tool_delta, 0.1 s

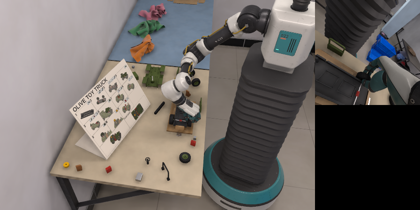R 158 1037 959, 0 100 0, 98 0 -19, 14, tips 15 31 124, 24 60 126, 6 61 125, -10 42 56, -22 42 51. Base. Camera 1877, -1 70 72, 100 1 0

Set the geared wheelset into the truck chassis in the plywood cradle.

R500500500500500500486t502520493i498489496m500492496r500500500l501500501 B500500500
